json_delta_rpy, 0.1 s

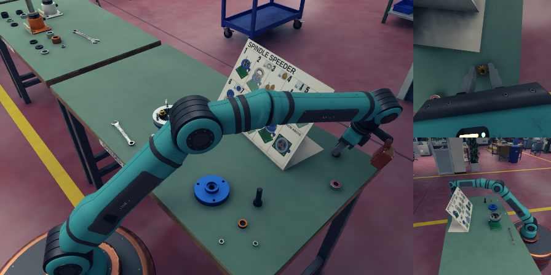R 940 -284 31, -9 32 -94, 96 27 0, 28. Camera 118 -678 789, 43 61 -66, 82 -58 -1

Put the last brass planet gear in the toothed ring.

{"arm": {"position": {"x": -0.1, "y": -0.2, "z": 0.5}, "rotation": {"roll": -0.2, "pitch": -0.3, "yaw": -0.5}, "grip": 0.09}}
